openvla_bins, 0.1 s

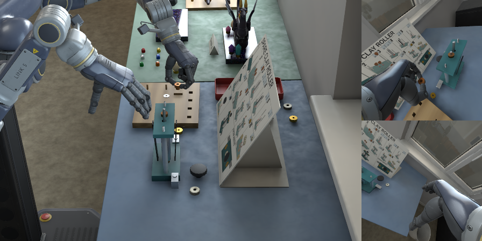R -135 -26 1313, 3 83 56, 100 -1 -3, 96, tips 15 -12 123, 21 106 124, 4 106 125, -13 107 122, -28 104 102. L -8 -97 1789, -12 92 38, -80 -32 51, 7, tips 18 -31 106, 18 -61 108, 6 -44 67, -10 -41 59, -21 -40 53. Base. Camera 1100, -3 -83 -56

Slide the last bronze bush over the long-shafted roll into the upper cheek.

128 128 128 128 128 128 255 128 128 128 128 128 128 128 128 128 128 128 128 128 128 128 125 132 110 128 132 131 10 128 128 128 128 128 128 128 128 128 128 128 128 128 128 128 128 128 128
